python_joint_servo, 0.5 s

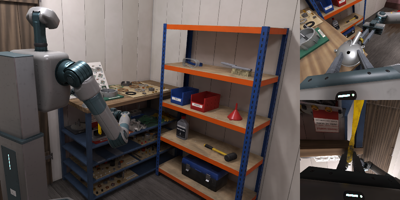R joints 22 17 -33 85 -71 56 -76, 568 69 842, 7 100 -4, -99 8 12, 21. L joints 87 64 -115 127 -143 24 40, 560 191 905, 49 -58 -65, -78 -63 -3, 58. Torso joints 715. Base. Camera -823 -1152 1470, 84 47 -28, 50 -86 4
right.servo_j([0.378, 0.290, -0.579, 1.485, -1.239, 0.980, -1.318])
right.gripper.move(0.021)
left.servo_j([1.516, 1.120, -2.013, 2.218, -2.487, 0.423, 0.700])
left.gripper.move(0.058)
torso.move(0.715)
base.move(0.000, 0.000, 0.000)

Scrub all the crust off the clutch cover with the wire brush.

right.servo_j([0.393, 0.295, -0.597, 1.488, -1.242, 0.993, -1.302])
right.gripper.move(0.000)
left.servo_j([1.520, 1.101, -2.043, 2.192, -2.442, 0.401, 0.685])
torso.move(0.714)
